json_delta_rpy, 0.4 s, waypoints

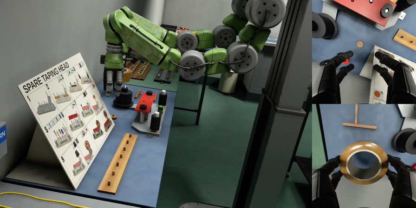R 620 -142 120, 1 0 -100, -13 99 0, 102, tips 19 -60 147, 18 58 147, -18 59 147, -18 -58 147. L 574 183 128, -1 -1 -100, -38 93 0, 51, tips 19 33 147, 18 -34 147, -18 -33 147, -18 33 147. Base. Camera 321 1301 525, 6 -93 -35, -99 -12 13

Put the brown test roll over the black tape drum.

{"right": {"position": {"x": -57.4, "y": 137.0, "z": 60.6}, "rotation": {"roll": 0.1, "pitch": 0.4, "yaw": 0.0}, "grip": 0.69, "thumb": {"thumb_x": -0.5, "thumb_y": 31.0, "thumb_z": -0.5}, "index": {"index_x": 0.0, "index_y": -47.1, "index_z": -5.2}, "middle": {"middle_x": 0.0, "middle_y": -47.0, "middle_z": -4.2}, "ring": {"ring_x": 0.0, "ring_y": 47.4, "ring_z": -5.3}}, "left": {"position": {"x": 0.0, "y": 0.2, "z": -0.1}, "rotation": {"roll": -0.1, "pitch": 0.0, "yaw": 0.0}, "thumb": {"thumb_x": 0.0, "thumb_y": 0.3, "thumb_z": 0.0}, "index": {"index_x": 0.0, "index_y": 0.0, "index_z": -0.1}, "middle": {"middle_x": 0.0, "middle_y": -0.2, "middle_z": 0.0}, "ring": {"ring_x": 0.0, "ring_y": 0.2, "ring_z": 0.0}}, "base": {"forward": 0.2, "left": -0.2, "turn_left": 0.0}}
